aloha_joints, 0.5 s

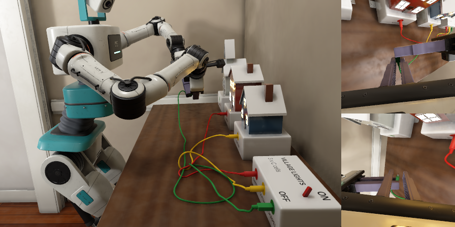R joints 61 41 -58 104 -78 64 52, 454 -4 114, 0 78 -62, 0 -62 -78, 28. L joints 112 42 -114 120 -80 34 -103, 425 4 113, 18 -62 -77, -1 -78 62, 13. Torso joints 283. Base. Camera 416 -1112 352, -6 96 -28, 100 5 -5
[1.958, 0.730, -1.997, 2.101, -1.400, 0.596, -1.799, 0.10, 1.063, 0.711, -1.006, 1.817, -1.368, 1.123, 0.902, 0.22, 0.283, 0.000, 0.000, 0.000]

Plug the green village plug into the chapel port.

[1.963, 0.733, -1.998, 2.101, -1.397, 0.606, -1.804, 0.00, 1.076, 0.751, -0.976, 1.822, -1.322, 1.157, 0.884, 0.22, 0.283, 0.000, 0.000, 0.001]
